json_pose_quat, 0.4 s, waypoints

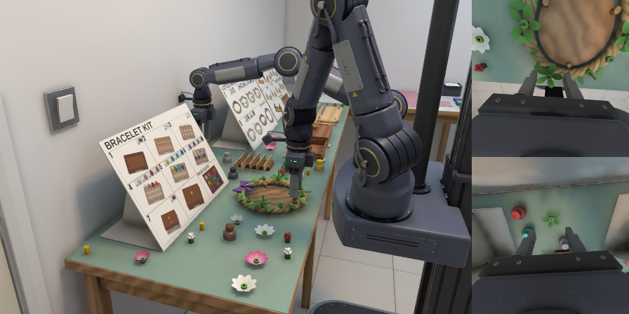R 678 -169 102, 0 0 -100, 2 -100 0, 58. L 282 70 69, 0 0 -100, 1 -100 0, 51. Base. Camera 111 1046 549, 32 -88 -36, -94 -34 -1
{"right": {"position": [0.678, -0.169, 0.102], "rotation": [0.001, 1.000, 0.008, 0.000], "gripper": 0.058}, "left": {"position": [0.282, 0.070, 0.069], "rotation": [0.001, 1.000, 0.003, -0.002], "gripper": 0.051}, "base": [0.000, 0.000, 0.000]}

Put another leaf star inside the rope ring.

{"right": {"position": [0.677, -0.170, 0.052]}, "left": {"position": [0.282, 0.071, 0.045], "gripper": 0.048}}
